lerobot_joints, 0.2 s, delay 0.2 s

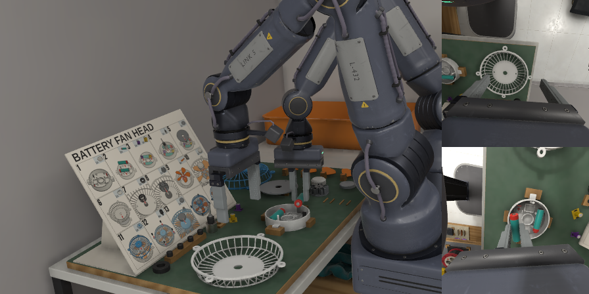R joints -39 38 -16 118 -6 32 106, 363 -42 87, -1 9 -100, 97 25 2, 17. L joints -7 5 -9 122 -24 55 12, 341 259 186, 0 0 -100, 0 100 0, 110. Torso joints 520. Base. Camera -223 1109 590, 55 -79 -27, -83 -54 -11
{"right_j1.pos": -38.9, "right_j2.pos": 37.8, "right_j3.pos": -16.5, "right_j4.pos": 118.0, "right_j5.pos": -6.4, "right_j6.pos": 32.2, "right_j7.pos": 106.3, "right_grip.pos": 16, "left_j1.pos": -7.2, "left_j2.pos": 5.1, "left_j3.pos": -8.8, "left_j4.pos": 121.7, "left_j5.pos": -23.8, "left_j6.pos": 55.1, "left_j7.pos": 12.5, "left_grip.pos": 100, "t1.pos": 519.7, "forward.pos": 0.0, "left.pos": 0.0, "turn_left.pos": 0.0}

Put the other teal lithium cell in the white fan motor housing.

{"right_j1.pos": -40.4, "right_j2.pos": 42.8, "right_j3.pos": -18.4, "right_j4.pos": 116.9, "right_j5.pos": -0.6, "right_j6.pos": 28.3, "right_j7.pos": 116.1, "right_grip.pos": 13, "left_j1.pos": -7.2, "left_j2.pos": 5.0, "left_j3.pos": -8.9, "left_j4.pos": 121.7, "left_j5.pos": -23.7, "left_j6.pos": 55.1, "left_j7.pos": 12.4, "left_grip.pos": 100, "t1.pos": 519.7, "forward.pos": 0.0, "left.pos": -0.1, "turn_left.pos": 0.0}
